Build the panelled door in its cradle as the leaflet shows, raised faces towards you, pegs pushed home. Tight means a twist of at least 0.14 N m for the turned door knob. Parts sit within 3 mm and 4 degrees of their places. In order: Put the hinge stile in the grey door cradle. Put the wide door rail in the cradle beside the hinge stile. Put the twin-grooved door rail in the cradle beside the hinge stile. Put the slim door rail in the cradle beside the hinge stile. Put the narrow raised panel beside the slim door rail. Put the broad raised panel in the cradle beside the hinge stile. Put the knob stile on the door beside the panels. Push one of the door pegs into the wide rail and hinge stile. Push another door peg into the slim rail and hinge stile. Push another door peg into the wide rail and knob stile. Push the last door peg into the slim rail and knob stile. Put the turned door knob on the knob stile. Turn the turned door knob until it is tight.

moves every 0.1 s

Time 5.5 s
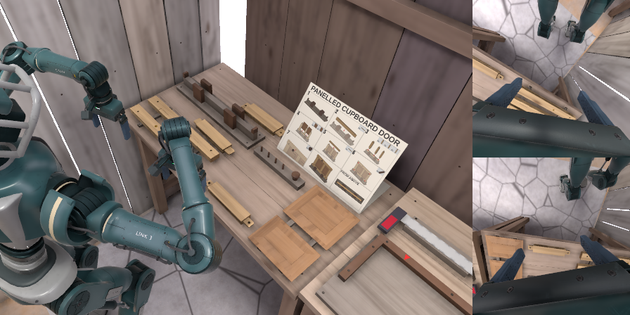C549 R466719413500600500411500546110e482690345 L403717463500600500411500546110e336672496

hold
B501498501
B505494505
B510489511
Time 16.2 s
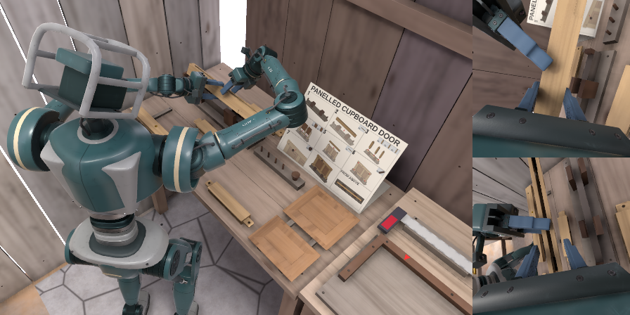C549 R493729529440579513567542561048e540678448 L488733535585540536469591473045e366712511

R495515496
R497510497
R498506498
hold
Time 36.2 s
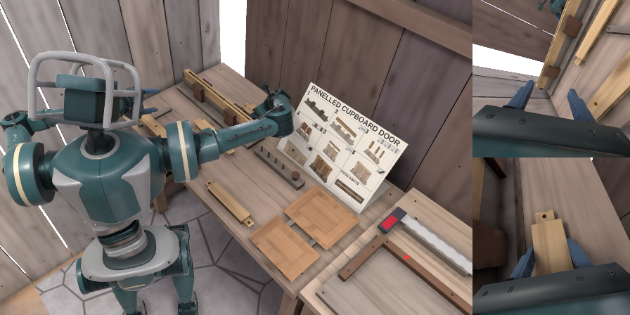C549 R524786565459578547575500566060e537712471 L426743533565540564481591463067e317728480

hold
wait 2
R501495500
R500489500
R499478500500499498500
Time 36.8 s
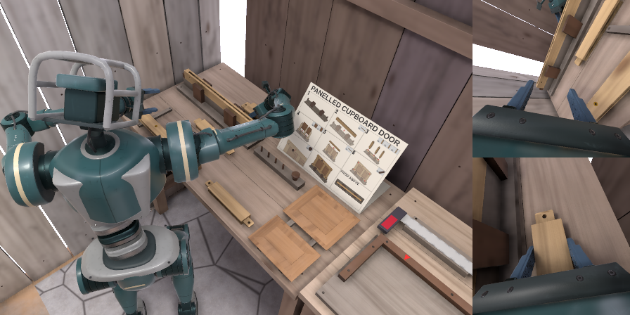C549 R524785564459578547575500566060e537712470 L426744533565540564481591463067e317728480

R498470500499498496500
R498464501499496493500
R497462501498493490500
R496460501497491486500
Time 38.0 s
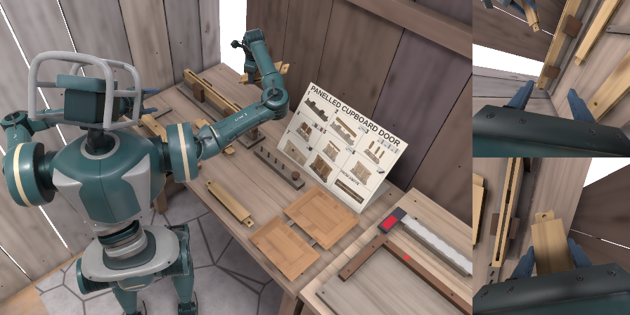C549 R520737566504595530533471590060e531696478 L426744533565540564481591463067e317728480

R483470510497486479500
R475481514497486480500
R468491519497486481500
R460501523498486482500
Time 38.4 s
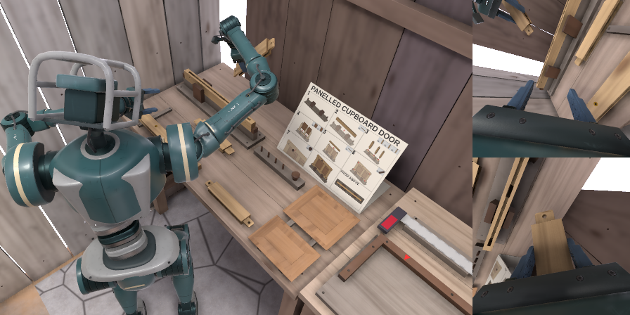C549 R510726572529591529501469595060e522689488 L426743533565540565481591463067e317728480

R455507525498486483500e464486529
R452511527498485483500
R450511529498485483500
R448513529499485483500
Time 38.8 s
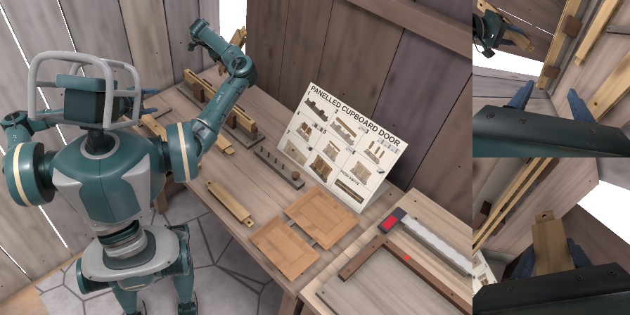C549 R492730582543584533477475594060e504685501 L426743533565540565481591463067e317728480

R448512529499485484500
R449512528499485484500
R449512528499486484500
R451512528499486484500
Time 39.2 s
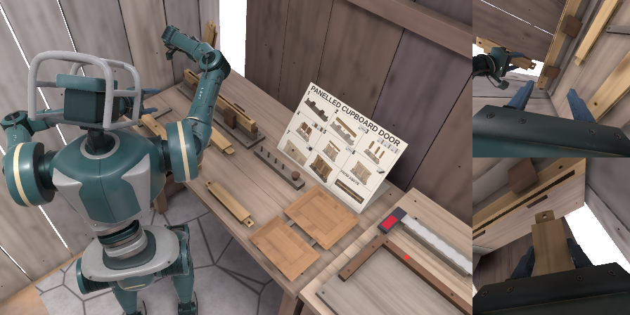C549 R471735594554573542453486587060e481688511 L426744533565540564481591463067e317728480

R455510526499487485500
R466507520499490489500 L500500500
R479504512500494493500
R491501506500497497500
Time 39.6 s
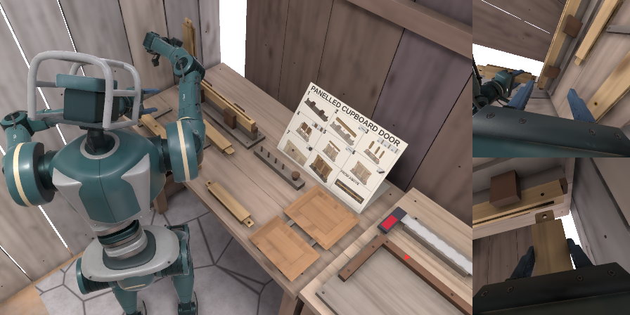C549 R453740603560563550437498578060e461695514 L426744533565540564481591463067e317728480

hold
hold
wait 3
R501499500
hold
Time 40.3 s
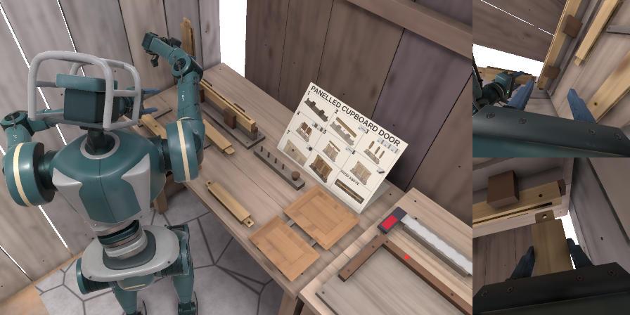C549 R452740604560563550436499577060e460696514 L426744533565540564481591463067e317728480

hold
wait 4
R499502500501499499500
R499505500
R499507500
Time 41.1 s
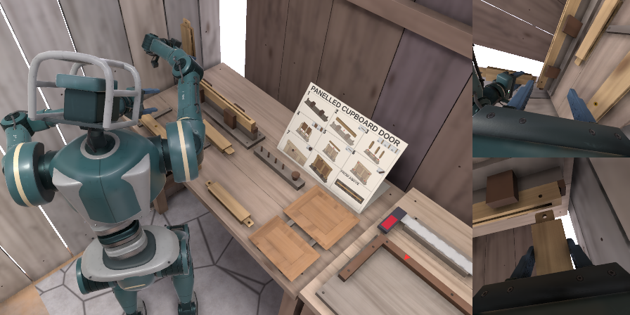C549 R452741604560562551436499577060e461696515 L426744533565540564481591463067e317728480

R499506500500500499500
R498504500
hold
hold
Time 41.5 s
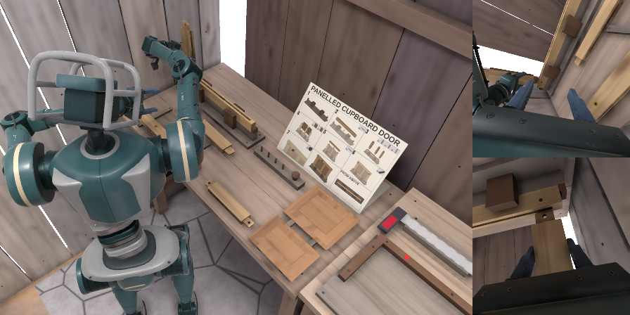C549 R452743604560561551436499577060e460697515 L426744533565540564481591463067e317728480

hold
R500500500
R501500499499500501500
R501501499
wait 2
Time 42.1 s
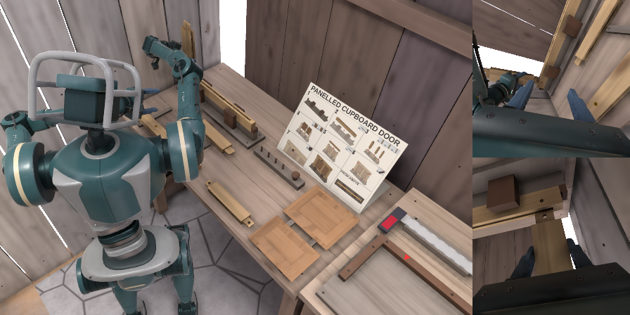C549 R452743604560562550436499577060e460697515 L426744533565540564481591463067e317728480

hold
R500500500
R500502500
R500504500
R500505500
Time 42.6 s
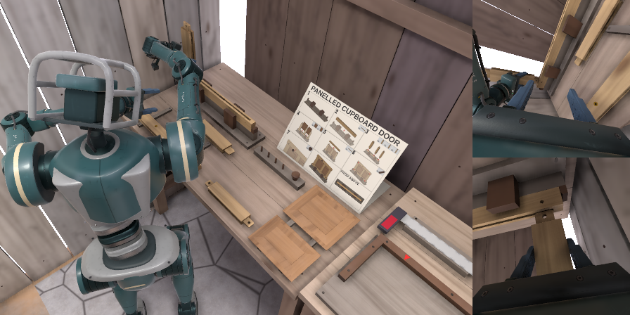C549 R452744604560562550436499577060e460698515 L426744533565540564481591463067e317728480

R499505500
R499505500
R500506500
R500506500
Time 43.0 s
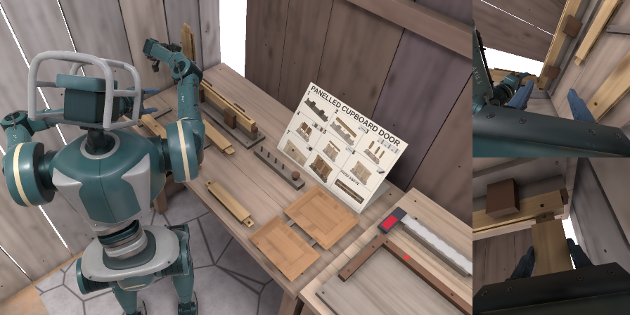C549 R452747604560562551436499577060e460699515 L426744533565540564481591463067e317728480

R500505499
R500504499
R500505500
R500505500
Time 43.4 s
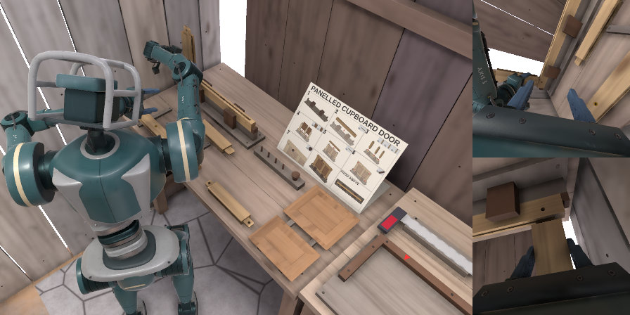C549 R452749604560562551436499577060e460700515 L426744533565540564481591463067e317728480

R500505500
R500504500
R500505500
R500505500
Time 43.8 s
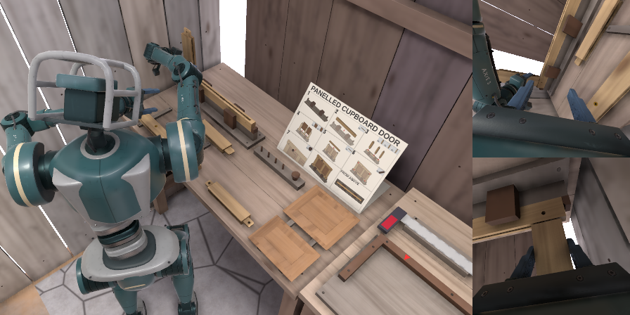C549 R452751604560562550436499577060e460702515 L426744533565540564481591463067e317728480

R500505500
R500506500
R500508500
R500511500
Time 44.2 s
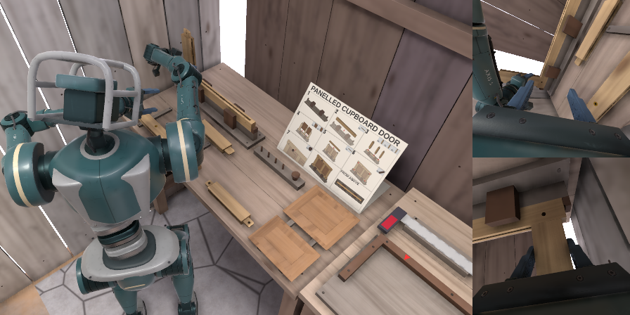C549 R452751604560561551436499577060e459702515 L426743533565540565481591463067e317728480

R500512500
hold
R500501501500500500500
hold
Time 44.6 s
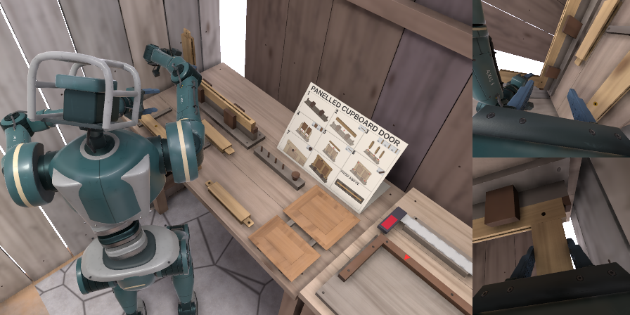C549 R452751604561560551436499577060e459702515 L426744533565540565481591463067e317728480

hold
hold
hold
R501502500499500500525
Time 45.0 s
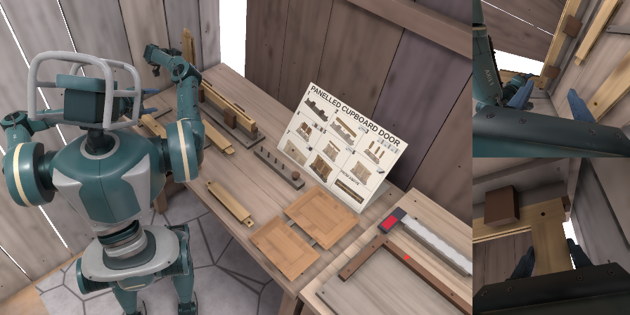C549 R452751604561561551436499577060e459702515 L426744533565540564481591463067e317728480

hold
R500500501
hold
hold
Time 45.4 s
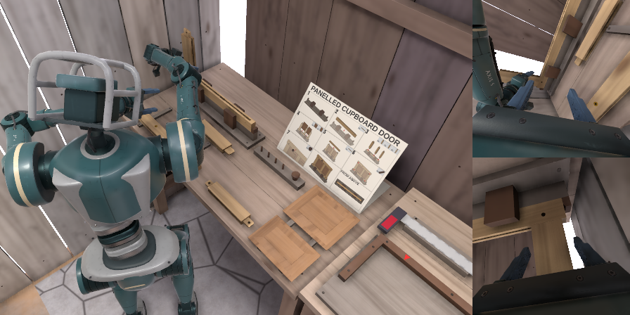C549 R452752605561561551436500577085e459703515 L426743533565540564481591463067e317728480

hold
R499500498
R496498496
R489496491
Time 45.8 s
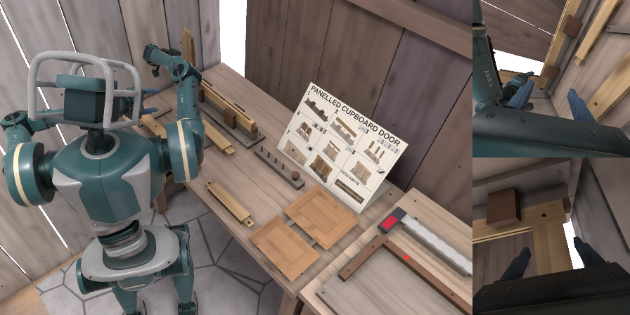C549 R451751603561561551436500577085e459702515 L426744533565540564481591463067e317728480

R480492483
R473489477
R471487475500500501500
R474489477
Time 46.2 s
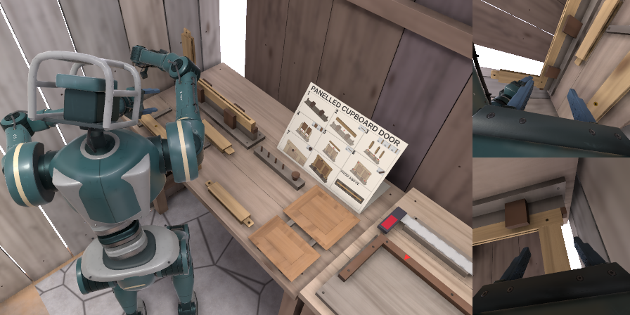C549 R440747594560561551436499577085e458696514 L426744533565540564481591463067e317728480

R480491482
R487494489
R493497495
hold
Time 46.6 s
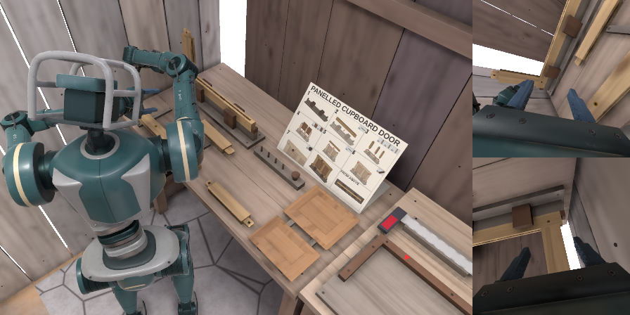C549 R435744590560562551436499577085e456694514 L426744533565540564481591463067e317728480

hold
hold
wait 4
R506500496500501503485 L500501500499500499500
R514500490499503507500 L500501499498500498500
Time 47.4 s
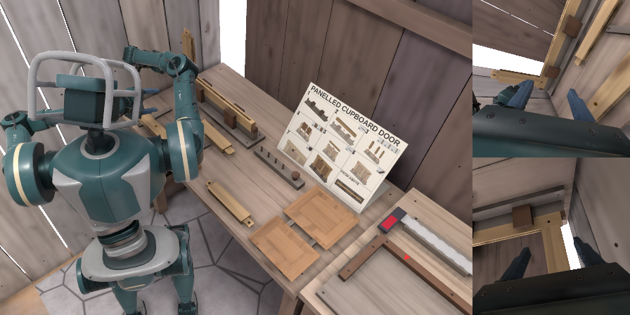C549 R435745589559562551436498577080e458693514 L426744533566540564482591463067e317729480

R527498481499506513500 L501502498496500497500
R536497473498508518500 L501502496495499495500
R543496467498509522500 L501502496494499494500
R544496465498510524500 L500502496494499494500
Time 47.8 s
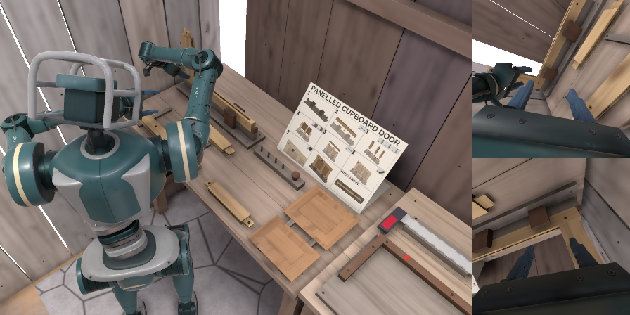C549 R449743579547576544446485583070e482687511 L426744532568540562488589456067e317731479

R541497466498511524500 L500503497493499494500
R536500469498512524500 L500503497493499494500
R529504472498513523500 L499503497494499494500
R523508474499514522500 L500503497494499494500
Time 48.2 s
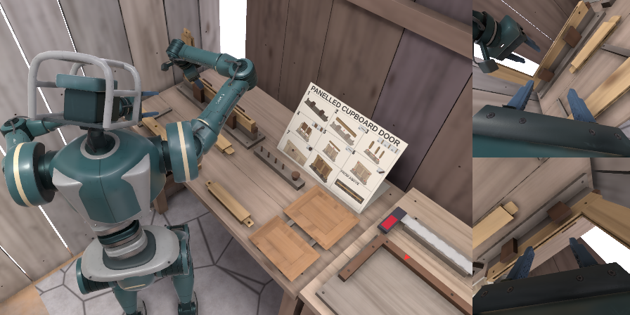C549 R465743566525589537468471590070e509689499 L426746530570539559496585448067e316734477

R515511477500515521500 L500502497494500494500
R510514480500515521500 L500502497493499494500
R505517482500516521500 L499503497493499494500
R502518483500516520500 L499502497494499494500
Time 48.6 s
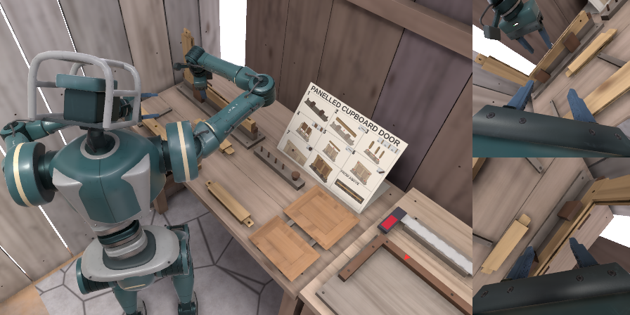C549 R470749558504594535498466594070e523696489 L426747529573539556504580440067e315736476

R500518484501516520500 L498502497494499493500
R500518484501517520500 L499503497493499494500
R500518484500517520500 L499502497493499494500
R500517485500516520500 L499502498494499494500
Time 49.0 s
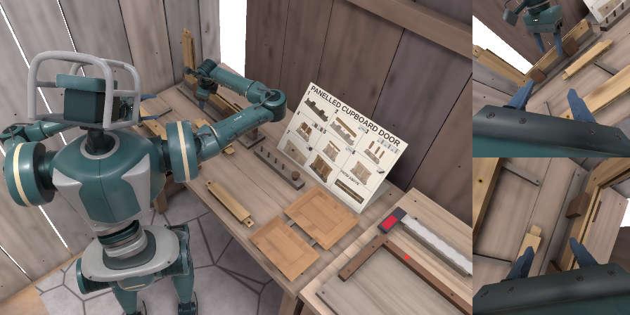C549 R470756551486592537531469590070e532704479 L426747528576537554512572432067e314739474

R501517485501516520500 L498502498494499494500
R501517485501516520500 L498502498494499494500
R501517485501516520500 L498502497493499493500
R501516486501516520500 L498502498494498493500e496504495
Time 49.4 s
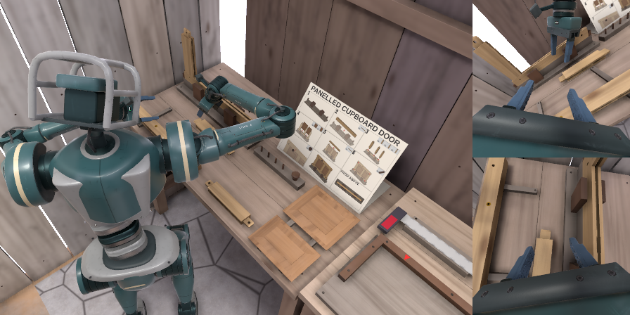C549 R471764545469584544559481578070e539710466 L425748527578535551520564426067e313742471

R501515486501516519500 L498502498494498494500
R502514487501514518500 L498502498494499495500
R501511490500510514500 L498501498496500496500
R501507494500507509500 L499501499498500497500
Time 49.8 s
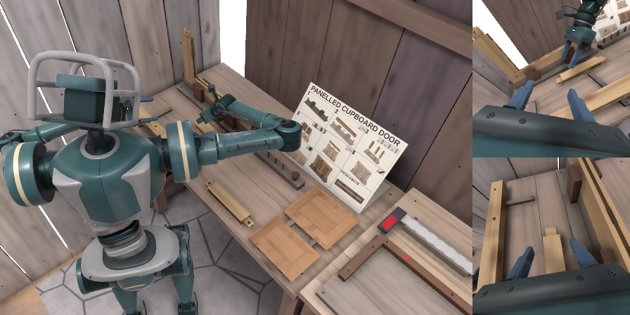C549 R472770540459575552576497564070e542713456 L424749526580533550526556422067e311743470

hold
hold
hold
R500506501
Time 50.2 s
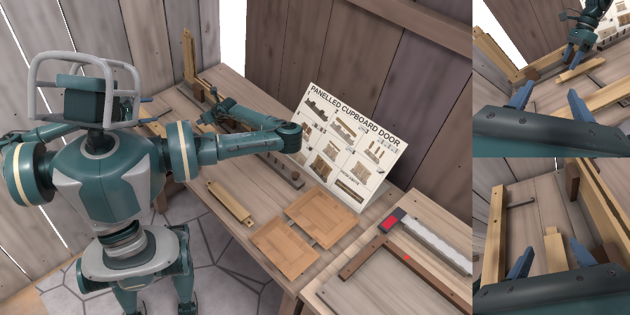C549 R472771539458573554578499562070e542713454 L424749526581532550527556421067e311743469

R500513501
R501521500
R501525500
R501527500501501500500
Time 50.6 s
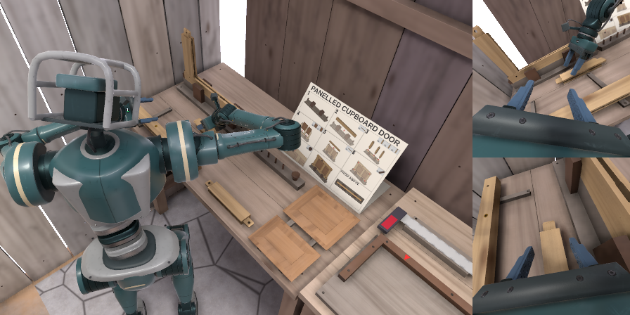C549 R472780540458573554578499562070e541713457 L424749526581532550527556421067e311743469

R500525500
R500518500
R500511500
hold
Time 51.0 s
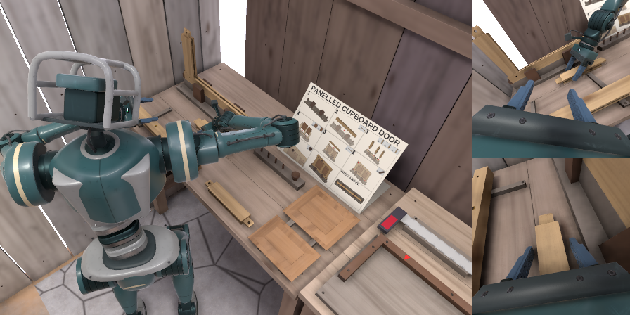C549 R472787540459573555579498562070e540713461 L424749526581532550527556421067e311743469

R500501499
hold
R500500500
R500500500500500500467
hold
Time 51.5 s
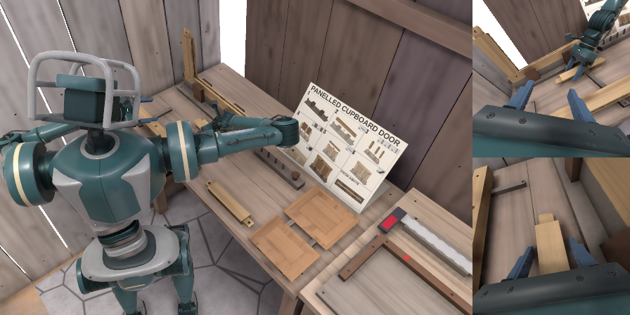C549 R472787540459573555579498561064e540713461 L424749526581532550527556421067e311743469

hold
hold
hold
hold
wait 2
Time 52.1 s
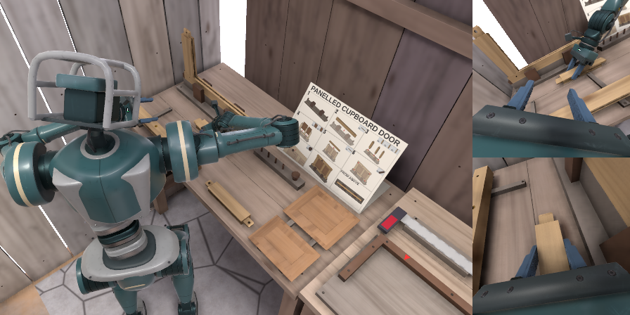C549 R472787540459573555579499561048e540713461 L424749526581532550527556421067e311743469

R500495500
R500489501
R499479503500498498500
R498471505499497495500
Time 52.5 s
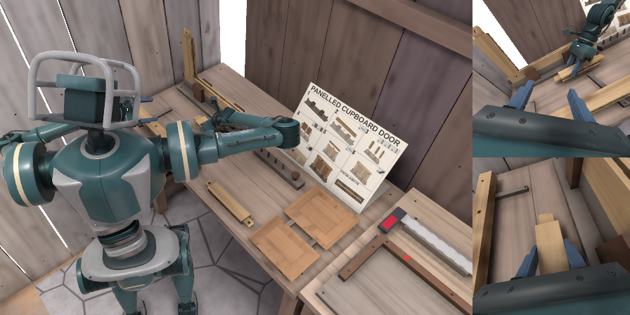C549 R472781540459574554578497563048e541713459 L424749526581532550527556421067e311743469

R496466508499495492500
R495465511499493489500
R493466515498490486500
R493466518498488483500
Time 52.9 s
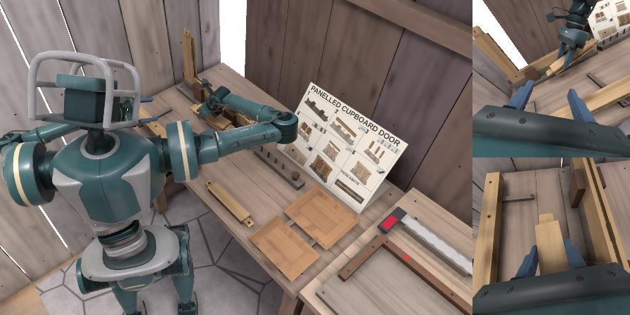C549 R469766545467582547568486572048e540711464 L424749526580532550527556421067e311743469

R492465521498487480500e483483538
R492465523498486479500e479477541
R492465524497486478500e474474542
R492465523497486478500e471477540
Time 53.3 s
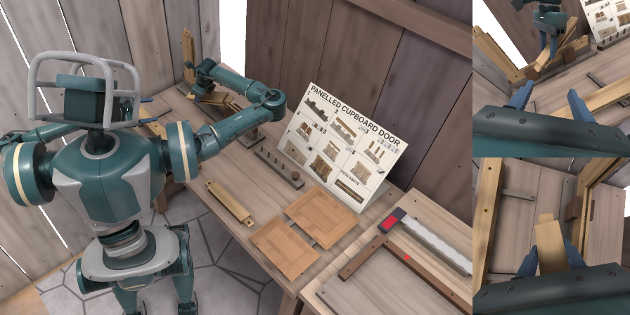C549 R466751554484591539546472585048e531703480 L424749526580532550527556421067e311743469

R491464524498485478500e468476537
R492465524498485478500e465473533
R493465524498486478500
R494466522498486478500
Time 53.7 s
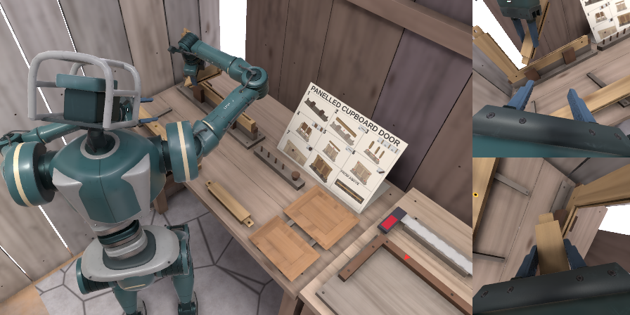C549 R462736564506594534516466593048e517692494 L424749526580532550527556421067e311743469

R498471519498485478500
R504478515498485478500
R511488509498485478500
R517498503498484479500
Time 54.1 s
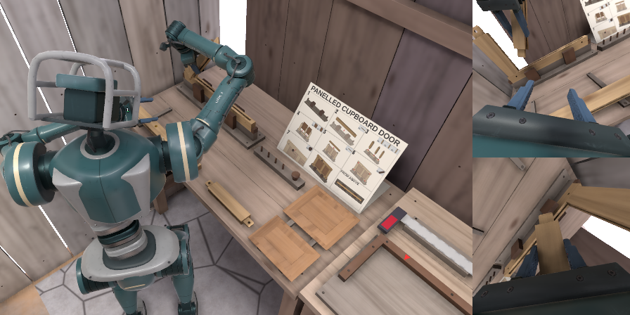C549 R465729569528590534484469594048e505685500 L424749526581532550527556421067e311743469

R524507497497484479500
R528512493497484479500
R530515491497484479500
R530517490497484480500
